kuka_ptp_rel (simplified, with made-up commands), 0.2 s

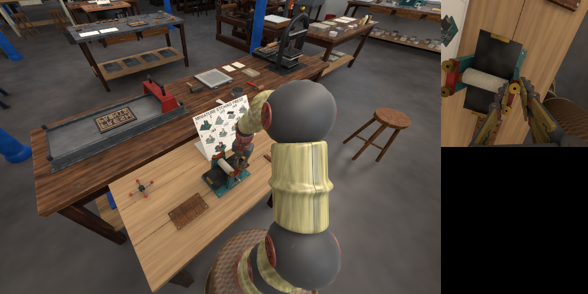R joints 24 0 34 105 0 40 -146, 455 -190 155, 0 0 -100, -85 -53 0, 23. Torso joints 269. Base. Head -29 48. Camera 46 152 898, 58 -32 -75, -48 -88 0

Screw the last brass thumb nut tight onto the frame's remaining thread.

PTP_REL {A1 0.04, A2 -0.01, A3 0.00, A4 0.01, A5 0.03, A6 0.02, A7 23.53}
GRIP(0.0)
